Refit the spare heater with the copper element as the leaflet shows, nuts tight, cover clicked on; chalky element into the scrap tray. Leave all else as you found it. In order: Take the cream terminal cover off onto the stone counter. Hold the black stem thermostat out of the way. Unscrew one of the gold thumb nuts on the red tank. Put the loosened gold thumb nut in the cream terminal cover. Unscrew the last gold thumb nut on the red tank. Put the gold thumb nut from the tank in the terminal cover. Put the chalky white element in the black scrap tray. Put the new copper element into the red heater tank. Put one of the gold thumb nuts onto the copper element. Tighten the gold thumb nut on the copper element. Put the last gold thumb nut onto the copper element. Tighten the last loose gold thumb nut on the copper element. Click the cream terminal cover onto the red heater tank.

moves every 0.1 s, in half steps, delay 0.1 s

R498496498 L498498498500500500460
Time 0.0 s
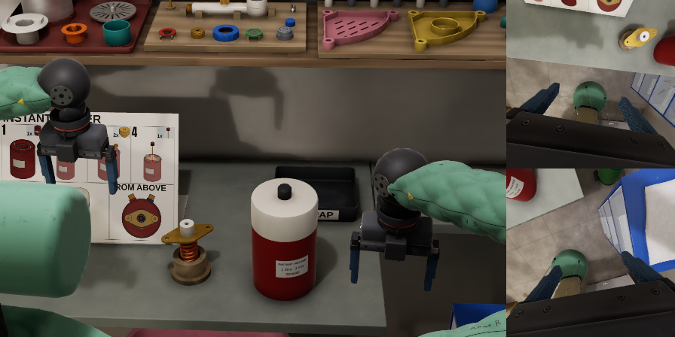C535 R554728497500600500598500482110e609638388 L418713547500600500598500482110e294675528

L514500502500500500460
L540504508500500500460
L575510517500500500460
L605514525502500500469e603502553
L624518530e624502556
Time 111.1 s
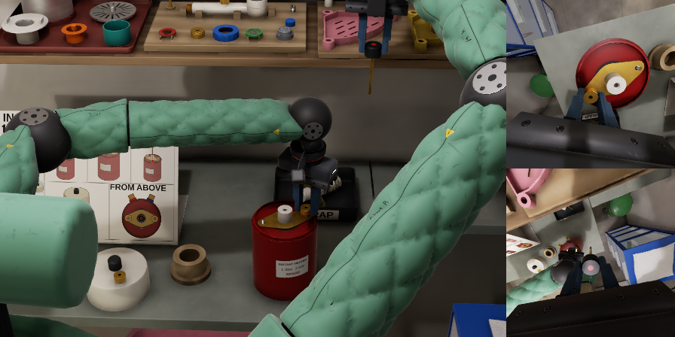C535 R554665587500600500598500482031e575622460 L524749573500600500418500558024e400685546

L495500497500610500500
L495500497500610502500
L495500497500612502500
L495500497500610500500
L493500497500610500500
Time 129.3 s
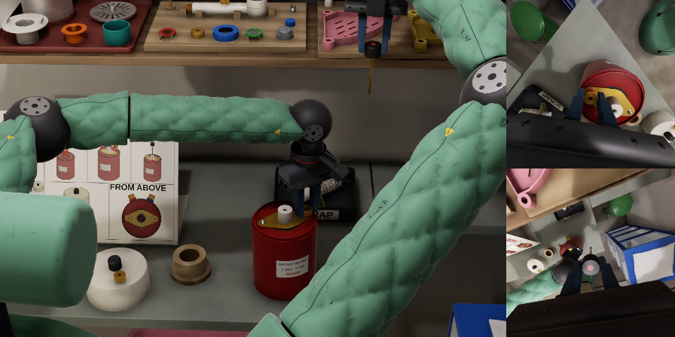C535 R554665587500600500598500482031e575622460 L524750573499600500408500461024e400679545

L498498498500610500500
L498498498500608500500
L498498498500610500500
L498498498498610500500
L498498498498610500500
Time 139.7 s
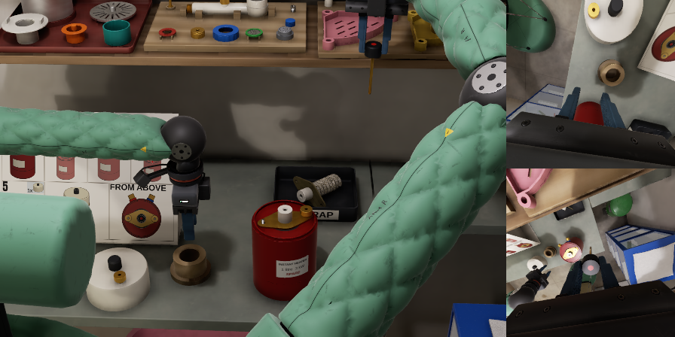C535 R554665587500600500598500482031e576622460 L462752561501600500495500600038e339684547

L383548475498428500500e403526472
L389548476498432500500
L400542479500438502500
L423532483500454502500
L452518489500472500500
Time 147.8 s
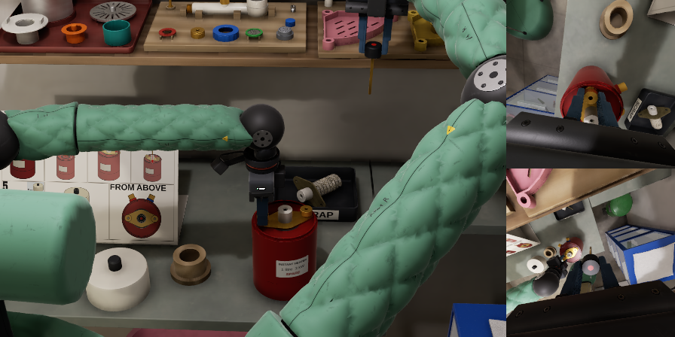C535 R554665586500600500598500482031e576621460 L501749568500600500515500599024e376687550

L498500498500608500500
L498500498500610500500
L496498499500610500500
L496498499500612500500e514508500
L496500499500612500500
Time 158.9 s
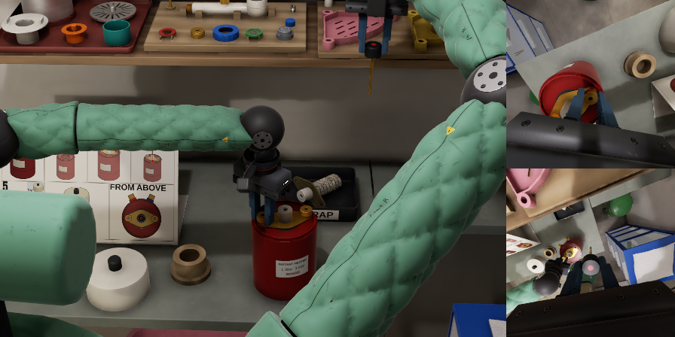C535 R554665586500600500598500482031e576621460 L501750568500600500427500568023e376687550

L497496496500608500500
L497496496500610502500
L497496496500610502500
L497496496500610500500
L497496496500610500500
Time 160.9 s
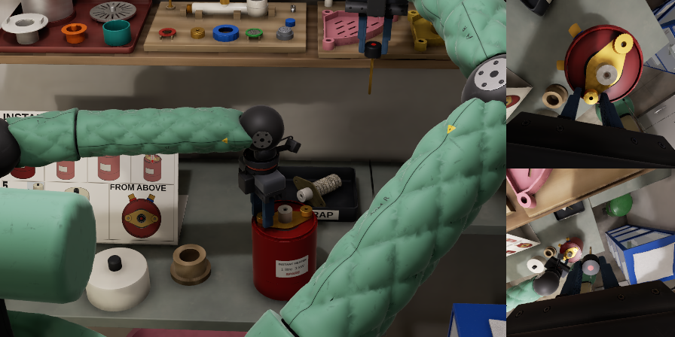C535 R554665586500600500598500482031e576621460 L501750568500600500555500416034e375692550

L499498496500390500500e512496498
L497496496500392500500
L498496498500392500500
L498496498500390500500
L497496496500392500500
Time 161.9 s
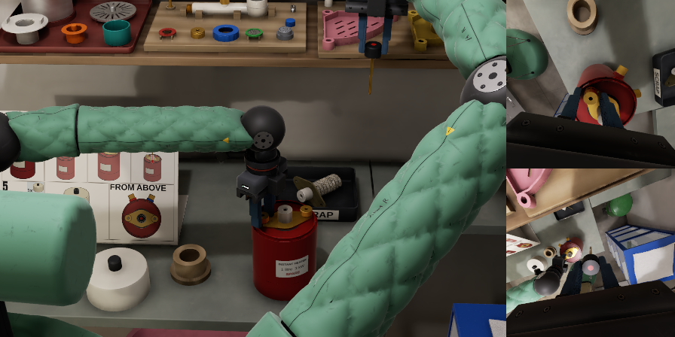C535 R554665586500600500598500482031e576621460 L501750568500600500550500587034e376688550

L498496498500390498500
L498496498500392500500
L498496498500390500500
L498496498500390500500
L498498498500390500500
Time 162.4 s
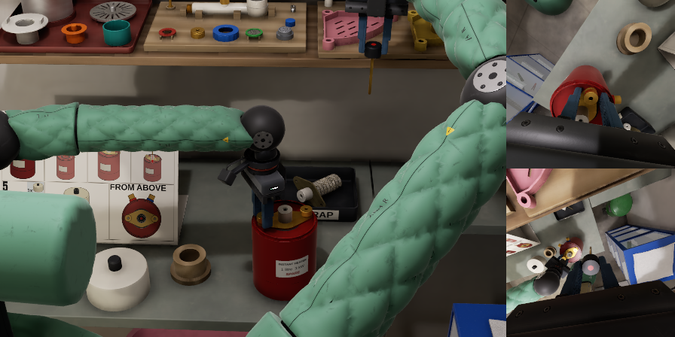C535 R554665586500600500598500482031e576621460 L501750568500600500453500588034e376687550

L500498498502390500500
L498496498502392500500e512494498
L498496498500392500500
L498494498500388500500
L498498498500392500500
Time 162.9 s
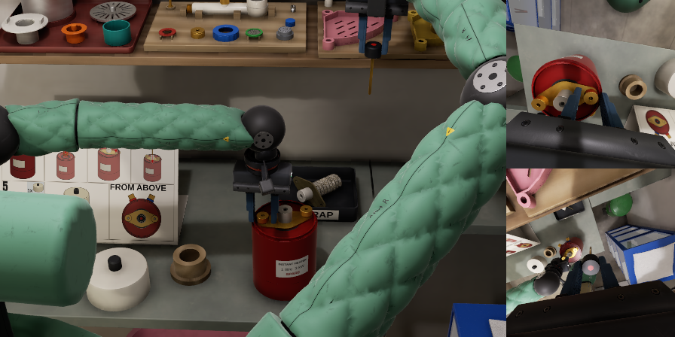C535 R554665586500600500598500482031e576621460 L501750568500600500400500505034e376684549

L498498498500392498500
L498498498500392498500
L496496499500390500500
L496494499500390500500
L498494498500398500466
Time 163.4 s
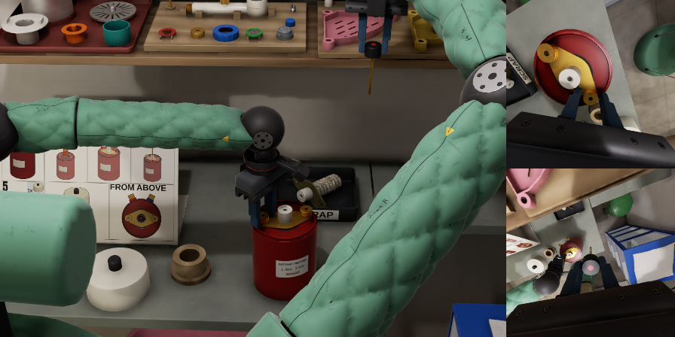C535 R554665587500600500598500482031e576621460 L501750568500600500443500418034e376683549

L498496498500434500500
hold
L498498498500496500500
hold
hold
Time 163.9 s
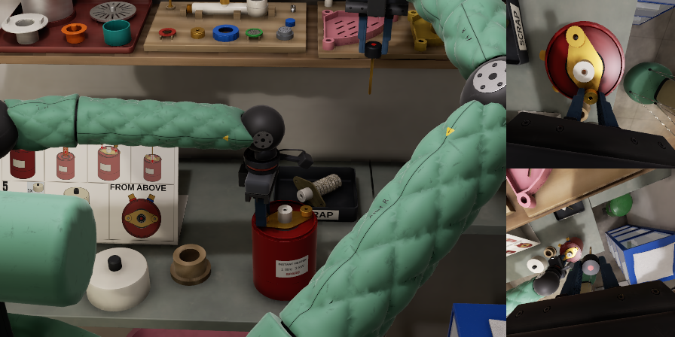C535 R554665586500600500598500482031e576621460 L501750568500600500479500402023e376681549

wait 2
L498498498500546500500
L498498498500592500500
L498498498500606500500
L498498498500610500500
L498498498500610500500
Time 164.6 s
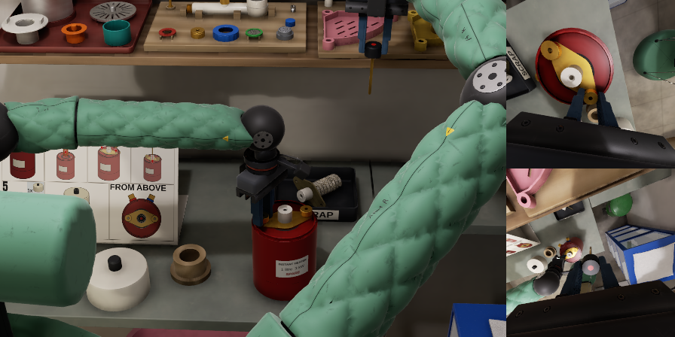C535 R554665586500600500598500482031e576621460 L501750568500600500433500426023e376683549

L498498498500610500500e510514501
L498498498500610500500
L498498498500610500500
L498498498500610500500
L498498498500610500500
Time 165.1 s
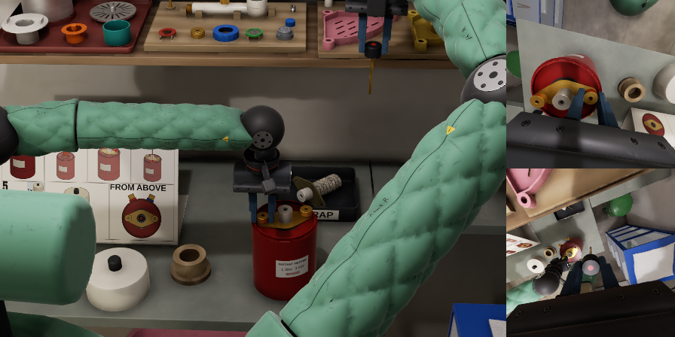C535 R554665586500600500598500482031e576621460 L501750568500600500402500519023e376685550

L497498496500610500500
L497498496502612500500
L497498496502608500500
L497498496500608500500
L497498496500610500500
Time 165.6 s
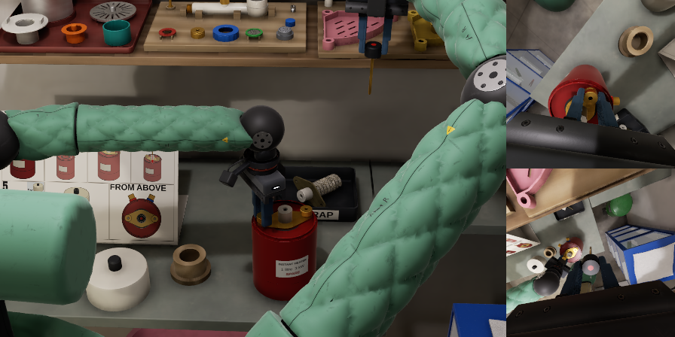C535 R554665587500600500598500482031e576621460 L501750568500600500464500593023e375688550

L497498496500610500500
L497498496500612500500
L497498496500610500500e514512500
L497498496500612500500
L497498496500608500500
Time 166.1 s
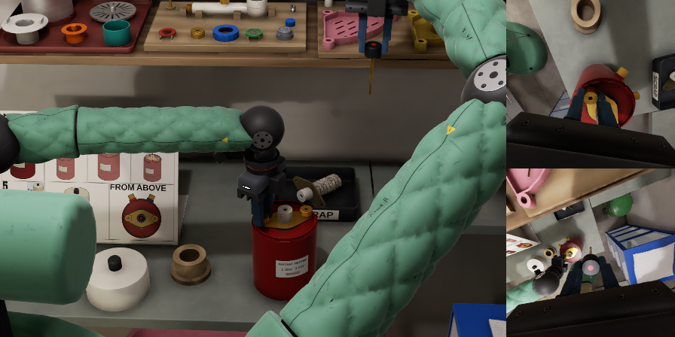C535 R554665586500600500598500482031e576621460 L501750568500600500562500579023e375689550

L498498498502610500500
L496498499502610500500
L496498499500612500500
L496498499500610500500
L498498498500610500500
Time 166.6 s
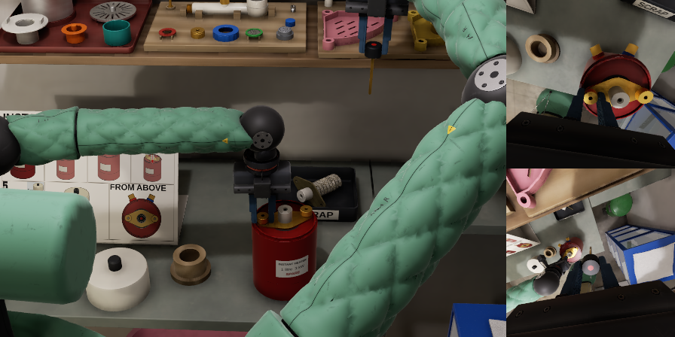C535 R554665586500600500598500482031e576621460 L501750568500600500599500489023e375691550

L498498498500608500500
L498498498500608500500
L498498498500608500500
L498498498500570500511
L498498498500482500500e510500499
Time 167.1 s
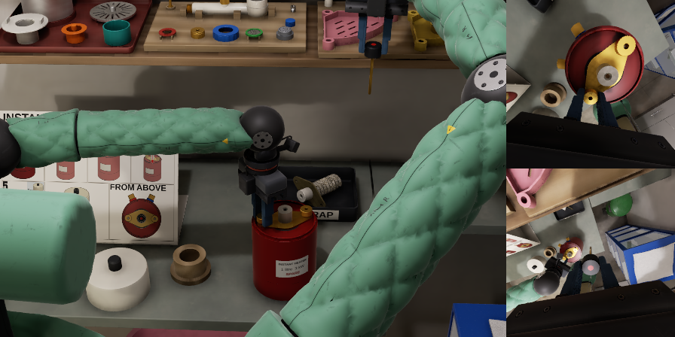C535 R554665586500600500598500482031e576621460 L501750568500600500542500409023e375692550

L496498499500416500500
L498494498500394500500
L497496496500392500500
L497496496500392500500
L498496498500392500500
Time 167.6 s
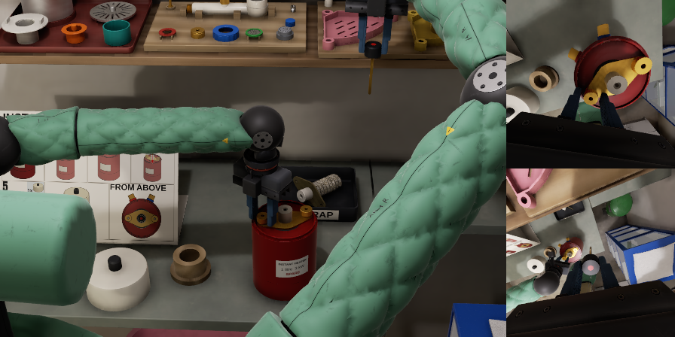C535 R554665586500600500598500482031e576621460 L501750568500600500587500451034e375690550

L498496498500392500500
L497498496502390500500
L498496498502388500500
L498496498500390500500
L498496498500390498500
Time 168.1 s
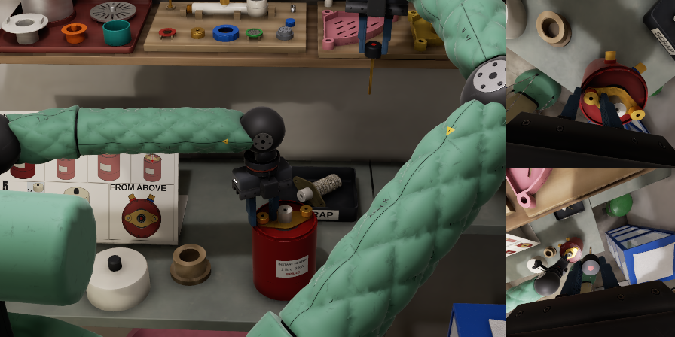C535 R554665586500600500598500482031e576621460 L501750568500600501588500548034e376689550

L497498496500392498500
L498496498500390500500
L498496498500390500500
L498496498502390500500e510496499
L498498498500390500500
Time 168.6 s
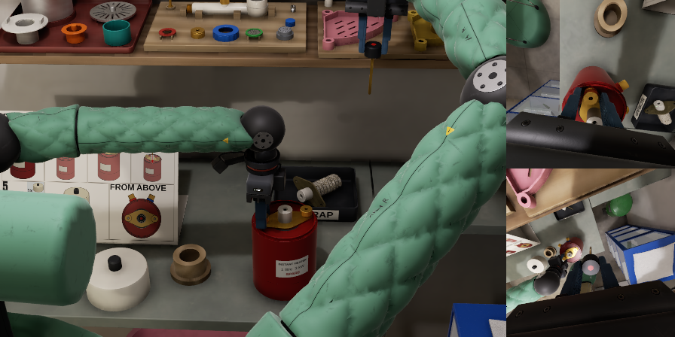C535 R554665586500600500598500482031e576621460 L501750568500600500506500600034e376689550

L500496498500388500500
L498498498500388500500
L498496498502392500500
L498496498502392500500
L498496498500390498500
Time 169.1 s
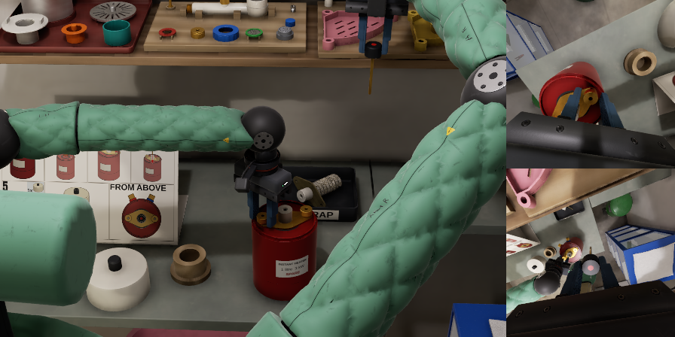C535 R554665586500600500598500482031e576621460 L501750568500600500418500557034e376686550

L498496498500392498500
L498496498500392500500
L498496498500390500500
L498498498500390500500e512494498
L498498498500396500466
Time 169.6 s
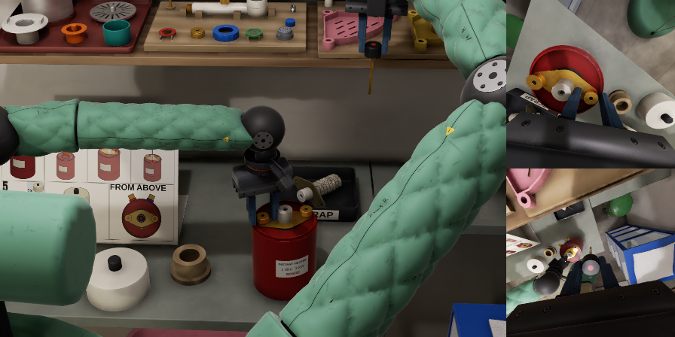C535 R554665586500600500598500482031e576621460 L501750568500600500408500460034e376685549

L498496498500436500500
hold
hold
hold
hold
hold
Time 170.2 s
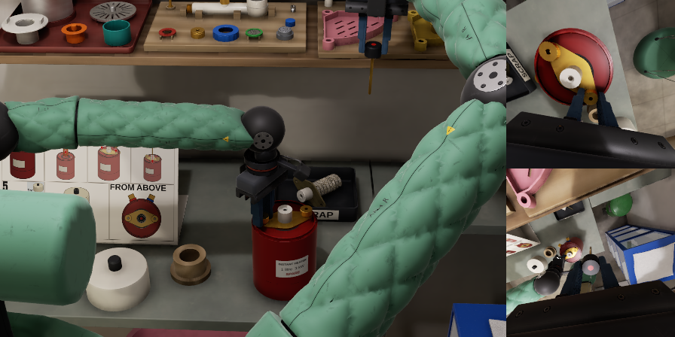C535 R554665586500600500598500482031e576621460 L501750568500600500439500421023e376682549

hold
L498496498500546500500
L498496498500592500500
L498496498500612500500
L498496498500612500500
L498496498500612500500
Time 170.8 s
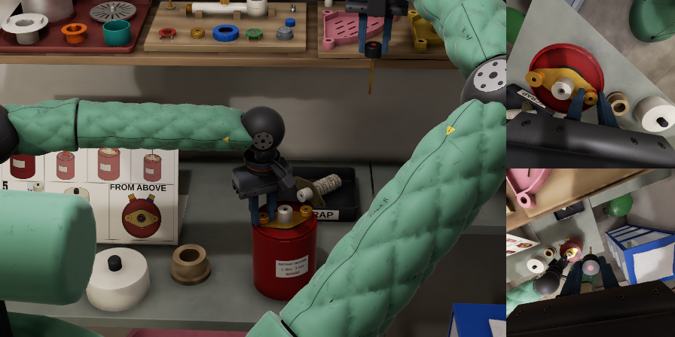C535 R554665587500600500598500482031e576621460 L501750568500600500404500473023e376684549

L498496498500612500500
L498496498500610500500
L498496498500610500500
L497496496500614500500
L497496496500612500500
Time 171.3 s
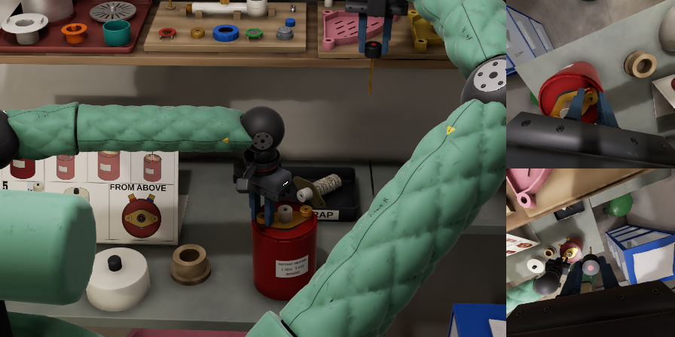C535 R554665586500600500598500482031e576621460 L501750568500600500428500570023e376687550

L497496496500610500500
L497496496500610500500
L497496496500612500500e514512500
L497496496500612500500
L497496496500612500500
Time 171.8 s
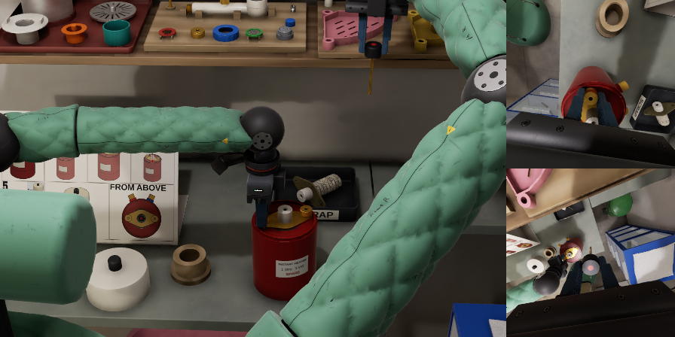C535 R554665587500600500598500482031e576621460 L501750568500600500523500597023e375689550

L497496496500612500500
L497496496500610500500
L497496496500610500500
L497496496500596500500
L497496496500582500500
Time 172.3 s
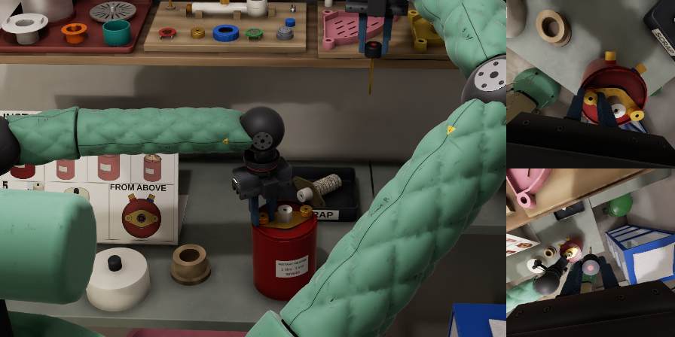C535 R554665586500600500598500482031e576621460 L501750568500600500595500532023e375690550

L496496499500576500500
L498496498500480500500
hold
L498498498500474500500
hold
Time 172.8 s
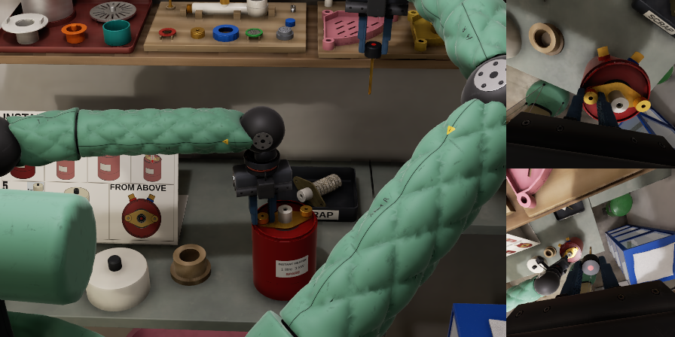C535 R554665586500600500598500482031e576621460 L501750568500600500598500518024e376691550

hold
L498498498500498500511
hold
hold
hold
hold
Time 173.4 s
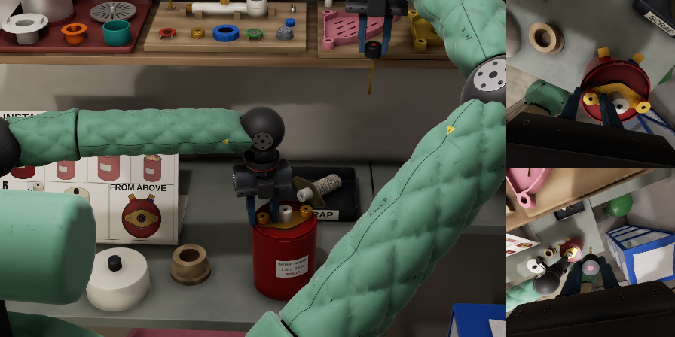C535 R554665587500600500598500482031e576621460 L501751568500600500598500519034e376691550

hold
hold
hold
L496496499
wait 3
R480518491 L497468496502504500500
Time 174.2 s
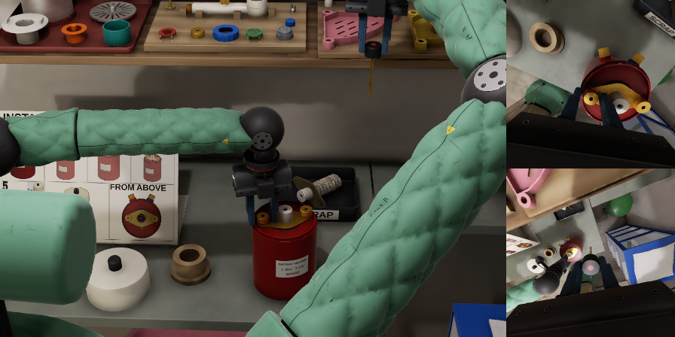C535 R554665586500600500598500482031e576621460 L501750568500600500598500519034e375691550

R461544484 L493444497502506500516
R440570475 L477444497500508500500
R425588469 L455464497500508500500
R416598468e505528521 L419492496500510500500
R415598470e504530528 L386514497500514500500
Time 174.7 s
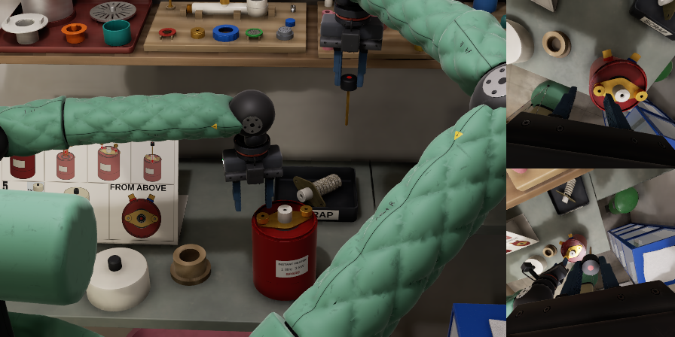C535 R541682581500600500598500482031e578622459 L495741567500600501599500513050e371686550

R415600470e499528533 L370532497498514500500
R419596470e495526535 L374542495498514500500
R422598467 L374550495500516500500
R427592469 L376548494500516500500
R437574473 L372550495500514500500
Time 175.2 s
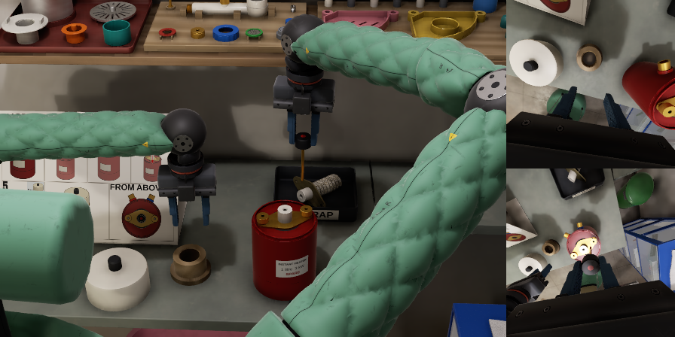C535 R519710573500600500598500482031e579627462 L461751567501600501600499498050e339692548

R457546482 L376550494498514500500e394528469
R478524489 L376550494498514500500
L380546496500514502500
L408536495500510502500
L439522497500506500500
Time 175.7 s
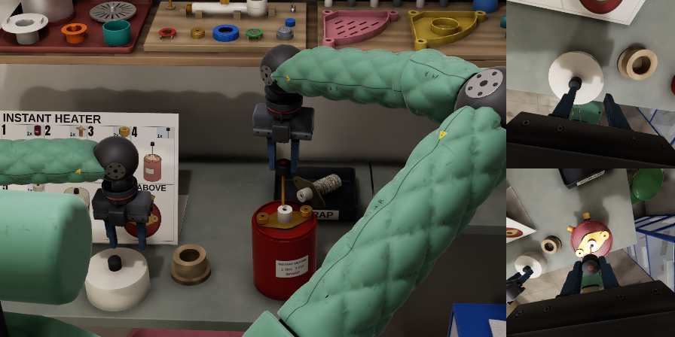C535 R512720570500600500598500482031e577628466 L429765566500600501599500486050e309698537

L469510497500504500500
L486504498
hold
hold
L500496498
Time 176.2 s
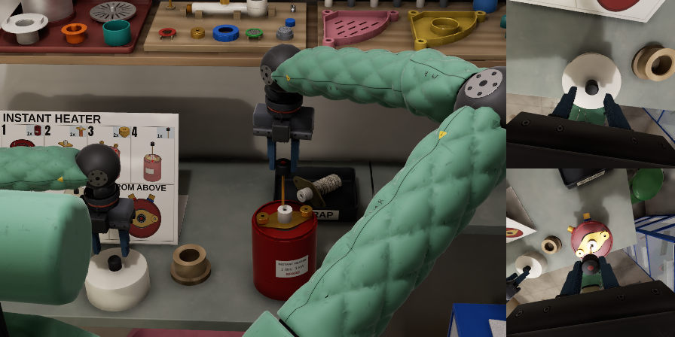C535 R512720571500600500598500482031e577628466 L422768565500600500599500483050e300700533

hold
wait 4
R502498498 L502498498
R504498497
L502498498
R500496498
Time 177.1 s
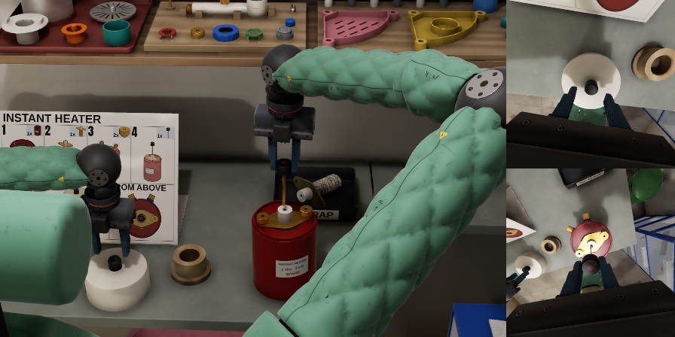C535 R512720570500600500598500482031e577628466 L423768565500600500599500483050e301700533

hold
hold
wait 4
R501508496
R501518496
R502524498
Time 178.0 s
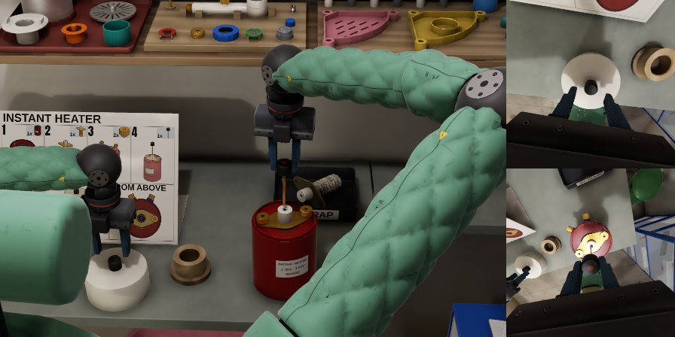C535 R512721570500600500598500482031e577629466 L423768565500600500599500483050e301700533

R500526498
R500546498
R500564498e497538537
R500572498e498542539
R500568498e495538535
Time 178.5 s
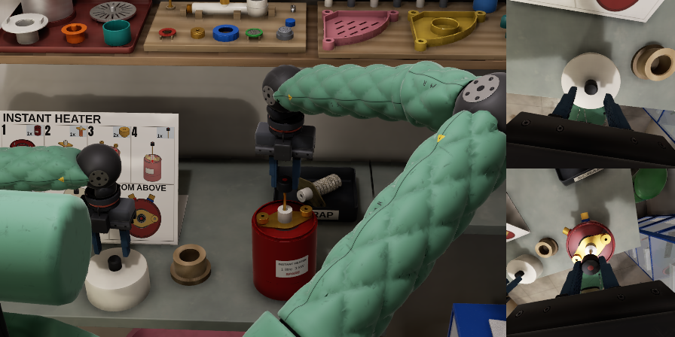C535 R513732570500600500598500482031e578633470 L423768565500600500599500483050e301700533

R500548498e493532531
R497526496
hold
R499500496
hold
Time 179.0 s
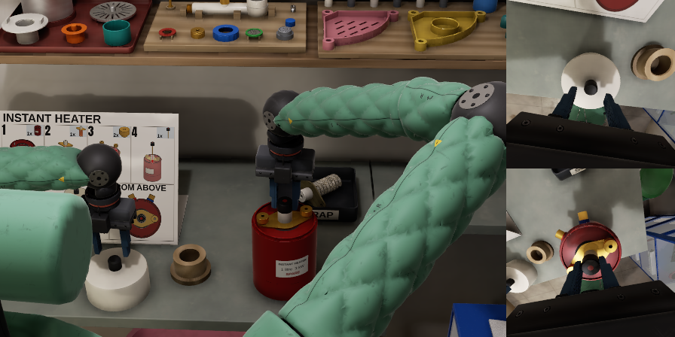C535 R513743570500600500598500482031e578637473 L423768565500600500599500483050e301700533

hold
R500498498
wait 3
R500498498500500500520
hold
hold
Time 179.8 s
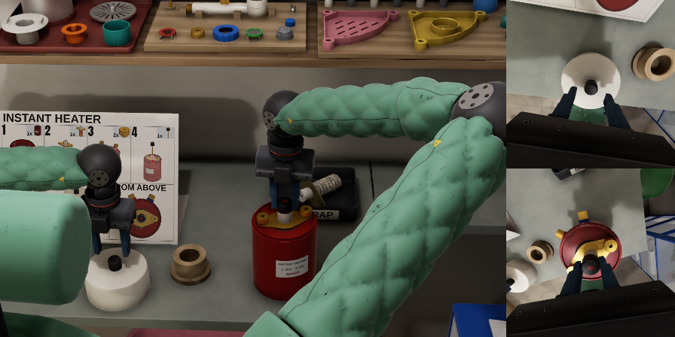C535 R513743570500600500598500482033e578637473 L423768565500600500599500483050e301700533

hold
hold
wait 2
R500470498 L500516498500502500500
R501444496 L500536500
R512436488 L500542500
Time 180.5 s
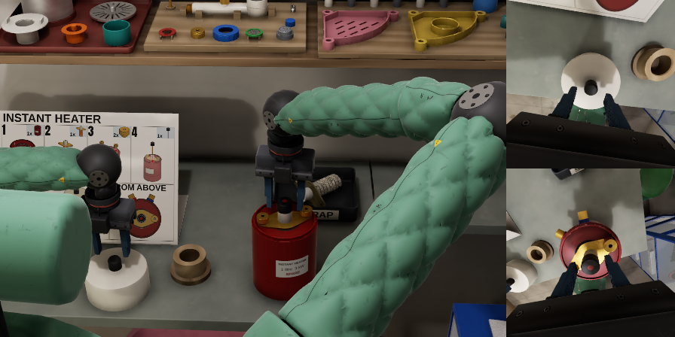C535 R513742570500600500598500482051e578637472 L423769565500600500599500483050e301701533

R529450475 L500536498500500500460
R560470453 L500522498500500500460
R587488432 L500506498500500500460
R607496419e570530417 L502496498500500500464
R609496417e570538413
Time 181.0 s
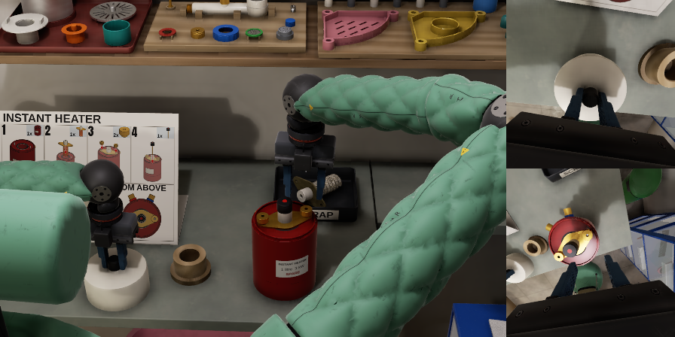C535 R524731561500600500598500482051e587634457 L423777566500600500598500482027e302705534

R609498417e565540409 L500496498
R607498417e559542406
R603496420e553546407
R600496424e547550410
R580496438e534544432
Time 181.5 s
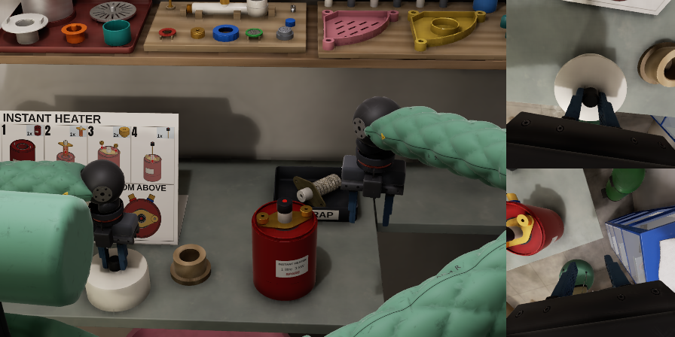C535 R554731540499600500598501482051e606645427 L423777565500600500598500483027e302705534

R502502500500500498500
L504496497
R502498500500500500500
hold
hold
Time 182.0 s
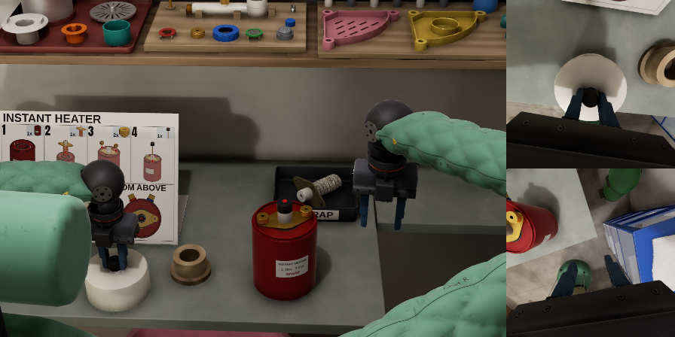C535 R556731538500600501598500482051e607646425 L423777565500600500598500482027e302705534

R503496520
R508494543498500500500 L500496498
R509490563
R506490570
R507488574
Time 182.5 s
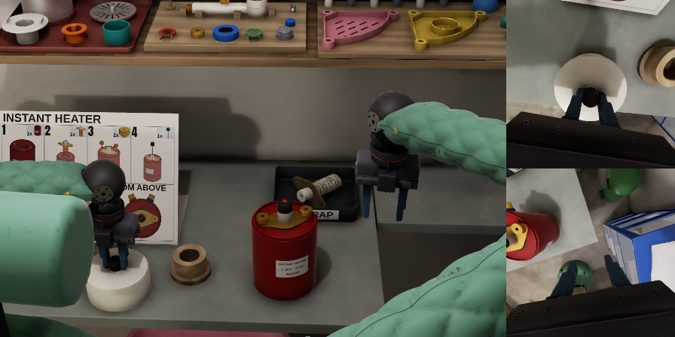C535 R558730547499600499598500482051e604643432 L424777565500600500598500482027e302705534

R509490572
R509490561
R507492545e478508556
R504494524
hold
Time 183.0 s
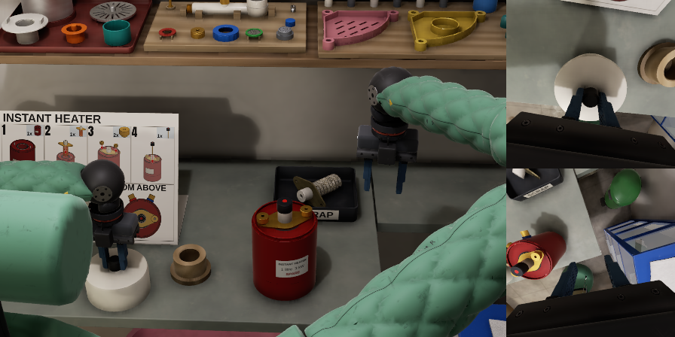C535 R560729565500600499598500483051e597641446 L423777565500600500598500482027e302705534

hold
hold
hold
hold
R498498498
